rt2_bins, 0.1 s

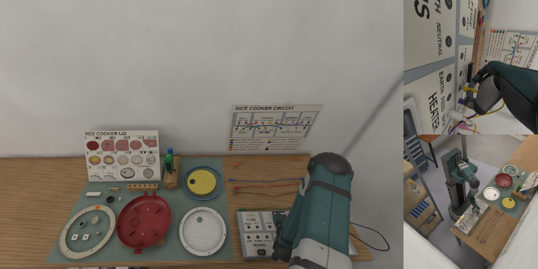R 441 -181 49, 31 -71 -64, 92 40 0, 1, tips 15 34 107, 18 55 110, 6 45 62. Base. Camera 23 182 940, 74 8 -66, 10 -99 0

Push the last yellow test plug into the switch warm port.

0 127 127 127 128 128 128 255 128 128 128 128 128 128 128 128 129 128 128 128
